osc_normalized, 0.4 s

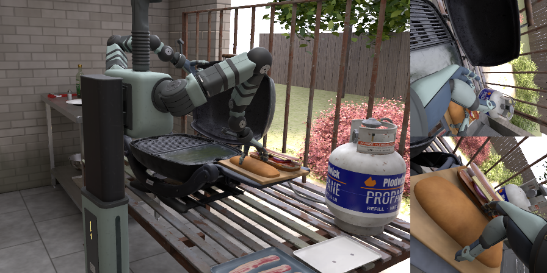R 456 -196 300, 0 0 -100, 99 -11 0, 81, tips 13 -19 98, 17 98 99, 3 99 100, -10 99 97. L 466 116 658, 68 -73 1, -48 -43 77, 39, tips 12 -4 104, 13 -74 105, 6 -37 62, -8 -34 55. Base. Camera -675 -1244 772, 62 75 -24, 77 -64 2

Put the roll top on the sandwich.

[-0.026, 0.001, -0.043, -0.013, 0.005, 0.000, -1.00, 0.000, 0.000, 0.000, 0.000, 0.000, 0.000, 0.000, 0.000, 0.000, 0.000, 0.000, 0.000, 0.000, 0.002, 0.000, 0.000, 0.000, 0.000, 0.03, 0.000, 0.000, 0.000, 0.000, 0.000, 0.000, 0.000, 0.000, 0.000, 0.000, 0.000, 0.000, 0.000, 0.000, 0.000]
